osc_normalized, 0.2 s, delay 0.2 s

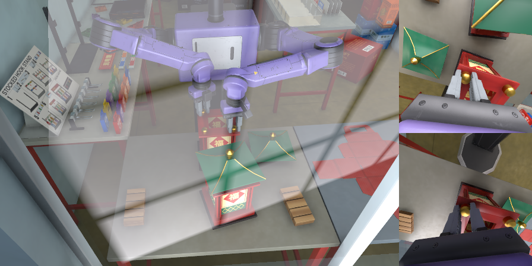R 311 -71 207, 0 0 -100, -49 87 0, 24. L 418 40 206, 0 0 -100, 17 -99 0, 23. Base. Camera 1232 -91 971, -72 0 -69, 4 100 -4

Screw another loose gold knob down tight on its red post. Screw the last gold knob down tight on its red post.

[0.001, 0.000, 0.000, -0.009, 0.011, -0.404, 0.62, 0.000, 0.000, 0.000, 0.001, 0.000, -0.400, 0.64, 0.000, 0.000, 0.000]
